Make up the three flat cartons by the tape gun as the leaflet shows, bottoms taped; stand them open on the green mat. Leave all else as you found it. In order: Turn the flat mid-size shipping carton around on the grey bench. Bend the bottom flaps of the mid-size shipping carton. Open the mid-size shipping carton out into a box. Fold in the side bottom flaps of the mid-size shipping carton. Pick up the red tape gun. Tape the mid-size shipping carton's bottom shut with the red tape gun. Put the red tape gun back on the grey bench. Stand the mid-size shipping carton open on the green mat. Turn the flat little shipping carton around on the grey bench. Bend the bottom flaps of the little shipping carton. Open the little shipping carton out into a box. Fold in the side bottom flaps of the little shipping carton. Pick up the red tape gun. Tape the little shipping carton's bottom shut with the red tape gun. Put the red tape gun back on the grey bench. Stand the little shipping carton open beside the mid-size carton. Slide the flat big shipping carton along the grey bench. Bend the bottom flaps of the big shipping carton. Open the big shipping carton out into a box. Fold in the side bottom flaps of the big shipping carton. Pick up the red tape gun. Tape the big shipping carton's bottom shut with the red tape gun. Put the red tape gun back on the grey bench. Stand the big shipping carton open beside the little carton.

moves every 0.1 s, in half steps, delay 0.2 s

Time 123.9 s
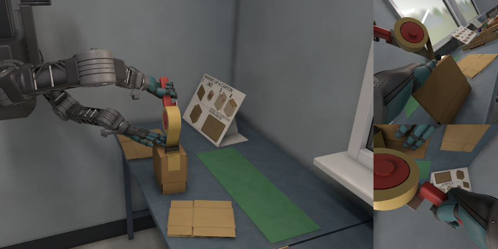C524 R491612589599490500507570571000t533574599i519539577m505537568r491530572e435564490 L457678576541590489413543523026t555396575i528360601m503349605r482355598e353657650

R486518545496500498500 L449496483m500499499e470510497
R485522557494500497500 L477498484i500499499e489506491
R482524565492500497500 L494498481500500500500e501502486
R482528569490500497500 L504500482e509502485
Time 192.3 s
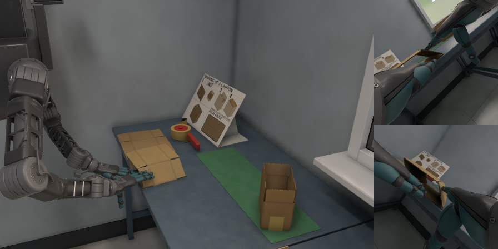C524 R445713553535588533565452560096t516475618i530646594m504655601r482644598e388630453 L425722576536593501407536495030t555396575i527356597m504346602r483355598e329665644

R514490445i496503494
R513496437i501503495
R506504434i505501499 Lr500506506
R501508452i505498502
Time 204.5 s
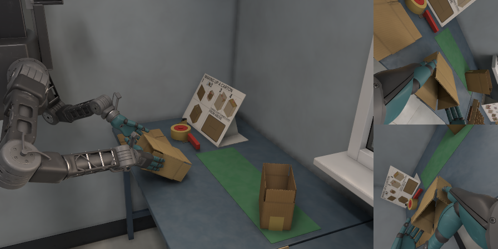C524 R455662558475512596576565511096t516475618i526643597m503654601r483648594e392612445 L450661580553521418454426451030t555396575i527356596m504346601r482356598e341663652

R536462503489508535500i502502497m502495504r500498503e539472512 L540468500484516526500e583460528
R538464504491508535500i503503495m502497503e519514511 L542472500484514526500m501505506e578454530
R538470504493508535500i501503497r500499500e512550516 L544474503484512526500e573450523
R540476506493506535500m500498503r500500499e515568522 L544478502486512526500m500505506r500501502e566456508
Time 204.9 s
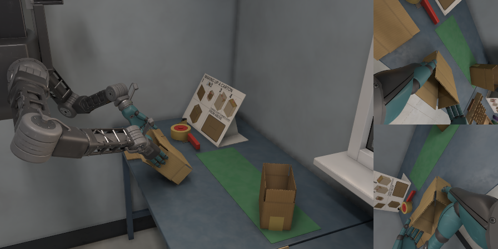C524 R463654559478516596558581500096t516475618i527641599m504652603r482646596e406595445 L458654581542522412466413463031t555396575i527356597m504346600r482356598e359655658

R540480506492506537500i499500501m499496504r500499500 L544482502486510526500
R542484506492506537500m497495506r500500501 L542486500486508526500r500501501
R540490506493504535500i499499501m496493508 L540492500488508527500m501505505r500501500
R540496506493504535500i499499502m496492509 L540498502488508529500
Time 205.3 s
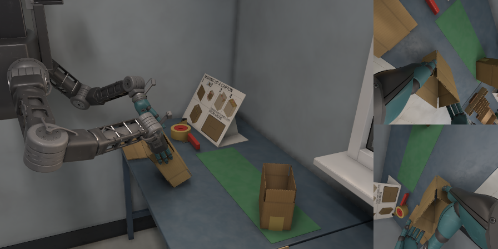C524 R472649559480517596535593491096t516475618i528645595m506655600r482645597e409606449 L467649582531520407482405473030t555396575i527356597m504346602r482356599e373646660

R537502508494504538500i499498502m497491510r500501499 L538504502488506529500r500499500
R535508509494502538500m500491509r500502497 L535510499490504527500
R531514511495500534500i500499500m503493507 L530514500492502525500
R525516510499500522500i501501499m506496504r500502497 L524518500494500515500r501504504e524476485
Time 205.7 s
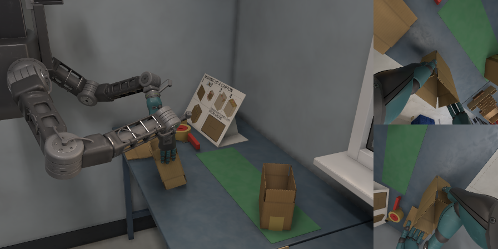C524 R480648559479519596510598483096t516475618i526643597m501653602r482645597e417616459 L475649582523519404502402481030t555396575i527356597m504346601r482355598e383639655

R519518507m506497503 L518518501r501504504e512486498
R512514500504502501500m504496503 L509516505m500506506r500500499e502494510
R507512491505500497500m499496503r499503496 L502512512497498493500r499498496e493502519
R501504478510500485500m493497503 L493506521497498481500m500504504r499497495
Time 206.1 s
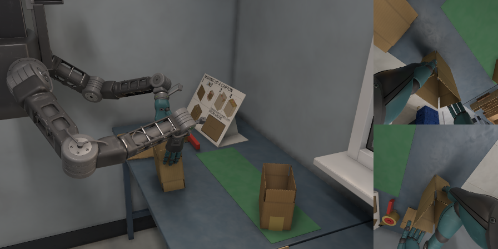C524 R486652560476519595494598480096t516475618i527644597m508653602r483645598e424621467 L481652583519519404514402483030t555396575i527356597m505347603r483358601e389633652

R496500469515502478500m489500501 L484500526496500473500m500503503r499496495
R495498477511502483500m494501500r500501498 L485502518497500481500m500497497
R499498492m501503497 L495500507m500495495
Lm500495495
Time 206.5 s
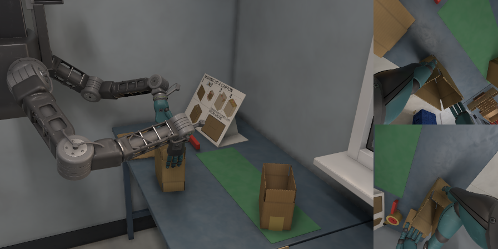C524 R487653556478515596504599485096t516475618i527644597m502650605r482647595e420620463 L480653587521515404503401485027t555396575i527356597m504352607r483358601e385636658

Rm503502498r500503496 Lr500501500
R498496498502500498500 L496498499500500498500
R489476492508496487500m501500500 L482476497498498484500r500497496
R482452485516492476500r500502498 L470452496496496471500
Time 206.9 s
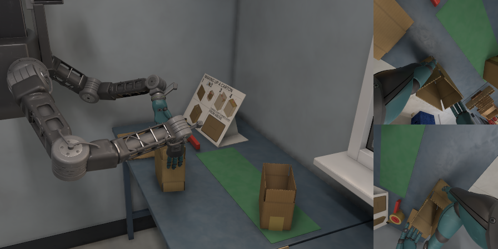C524 R487652555479514597506599487096t516475618i527644597m503653602r482645597e419619461 L479653588522514403500401486030t555396575i527356597m504347602r483358602e383638659

R476446486518490472500 L465444491497494467500e461516545
R476450496518492474500r500499500 L470450483496496469500e470506542
R482464513516494484500r500498502 L485466478493498479500e484506516
R486484526515496496500r500498503 L499486467489502490500
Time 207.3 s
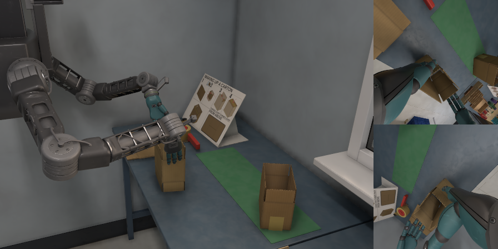C524 R483644553476509597521598496096t516475618i527644597m504653602r482648594e414615456 L474644587527509404483402487030t555396575i527356597m504347602r483358602e377641664

R489506531512496504500 L507506465488504496500
R491522533510496503500m499496505 L509520469490504497500r500498496
R489530533498500500500m498491510r500500499 L507526469502500500500
R485532534484504498500m497489512r500502498 L505532466515494506500m500503504r500501500
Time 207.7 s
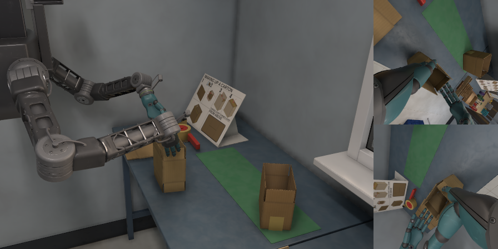C524 R480640556473501596527596507096t516475618i527644597m505657597r482646597e412616455 L473640582527501404473404492031t555396575i527356597m504345600r482357600e375642664

R487528532478508497500m495489511r500503496 L507528469521492507500
R492526529476508496500m496498502r499504495 L508526471523492507500r500497496
R492526527477508494500m500505495r498504495 L508526475523492507500m497499499
R492526525477508494500m503508492r497504495 L507526477523492507500
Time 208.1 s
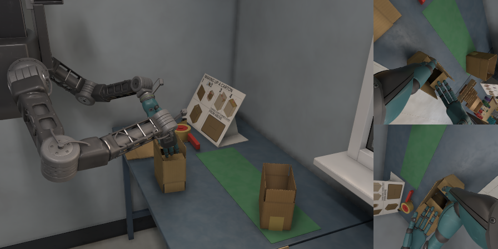C524 R479645563476511596530595496096t516475618i527644597m503646609r483645598e414617457 L475645576530510405476405482029t555396575i527356597m506348604r483360604e379641660

R493528521477508494500r496503495 L507526479525492508500
R495526519475508494500m502503497r496503495 L507526481525492508500
R498526516475508494500 L506526485525492508500
R498524512477508493500r498501497 L503524490523494507500m498497497
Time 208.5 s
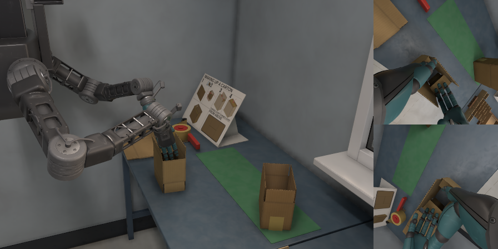C524 R478651568482529594534592478096t516475618i527644597m504652603r482646596e418617459 L477651571534529410482408464028t555396575i527356597m505350606r483358602e385637655

R499520506482506495500r500499500 L503520494517494507500m498497496
R500512502488504496500r501499501 L500514498512496504500m498497496
R500500500498500500500m499501499r503498504 L498500500502500500500
R498488498508498503500m499502497r505496505 L498486502492502499500m499494493
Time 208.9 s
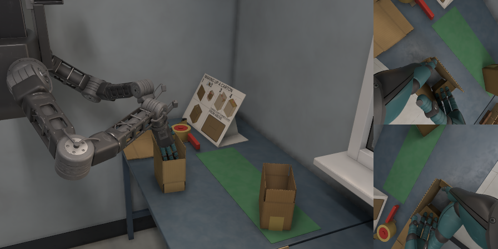C524 R478656571488544589536585462096t516475618i527644597m505653603r481644596e421620464 L478656568536544418488415449028t555396575i527356597m504350606r483358602e389634650

R499474490519494507500m498504495r504496505 L495474509481506495500m500494492e486510526
R503464482529490508500m498505493r500501499 L491464517471508492500m500494492e476516537
R503456480533490509500m499506492r498504496 L493456521469508491500m501496495
R502448484529492506500m500505493r497504496 L494448515471508492500m501497496
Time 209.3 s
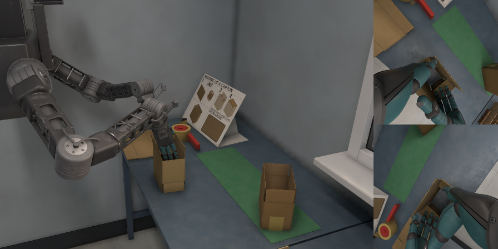C524 R477653570486540591535588467096t516475618i527644597m504652603r485641602e420619462 L478654568535539415486412454029t555396575i527356597m503348603r483358602e388634652

R501436496521494505500m501502497 L498436502479508495500m501498498
R499426508514496504500m501498503 L501428490486506496500m501501502
R498422514m501496506 L504420484m500503504
R496428516 L502426484m500503504
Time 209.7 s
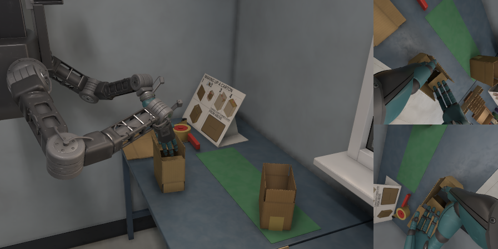C524 R477642567479520596531594487096t516475618i527644597m504658596r482645598e417615458 L476642571532520407480406473031t555396575i527356597m504344597r483358602e384637657

R497454510 L501452490
R497484504m500499501
hold
L500502500
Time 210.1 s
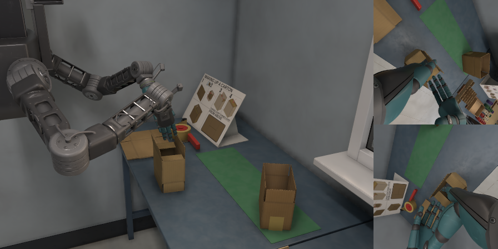C524 R477628570478517596531595490096t516475618i527644597m504654601r482645598e420613459 L477628568531517406478406475030t555396575i527356597m504347602r483358602e389632655

R502500500
hold
R502500500t499524506i495463525m500452523r505450524 L499502506499506490500
R508502501496498497500i494443529m500441524 L500506516498516473500e479512529
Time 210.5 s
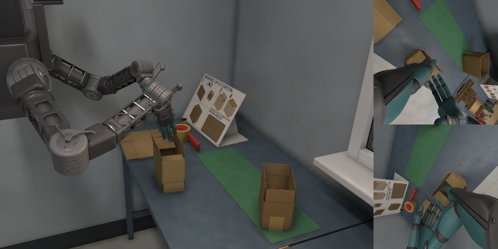C524 R477628570478517596531595490096t516475618i527644597m504653602r482645598e420613459 L477628568531517406478406475030t555396575i527356597m504347602r483358602e389632655

R514502502493498495500 L498510526498524459500
R516502502491498493500t500511501i498473505r501485501 L497510532501526456500
R514502502491498495500t500506501i500486501m500489500r501488500 L498510530501526454500
R514502502491498495500i500489500m500489500r500488500 L498510528501526454500
